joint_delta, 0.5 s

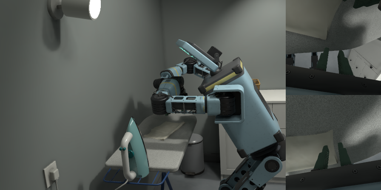R joints 143 36 -117 104 -62 77 73, 464 -169 944, -19 5 -98, -26 -97 0, 24. L joints 118 4 -79 107 93 -80 97, 346 -125 985, -8 -33 -94, -9 -94 34, 24. Torso joints 387. Camera -11 1803 1552, 30 -93 -22, -95 -29 -9

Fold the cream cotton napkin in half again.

R499500499500499499500500 L593425410480478471487500 T501
